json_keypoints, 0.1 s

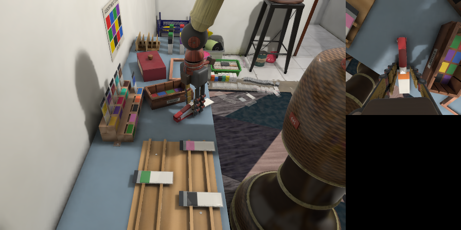R 525 -129 25, -6 -5 -100, 63 -77 0, 40. Camera 611 536 553, -1 -76 -65, -100 1 0
{"arm": {"points": [532.2, -123.5, 144.2, 505.8, -105.7, 24.7, 544.0, -152.2, 24.5]}}

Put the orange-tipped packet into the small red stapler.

{"arm": {"points": [531.5, -123.6, 144.2, 503.2, -102.9, 24.7, 545.8, -154.9, 24.5]}}
